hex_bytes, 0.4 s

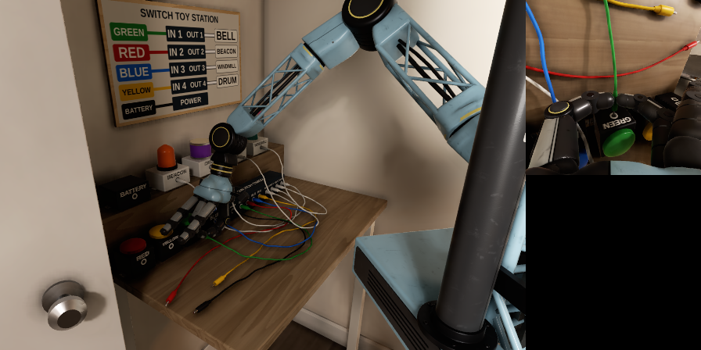R -157 494 822, -23 93 -31, -54 -38 -75, 2, tips 0 -11 158, 30 123 159, 0 15 160, -30 126 156. Base. Camera 528, 0 35 94, 100 0 0

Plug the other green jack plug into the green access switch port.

77B7FC810800800800FFF800800800800800800800800800800800800800800800
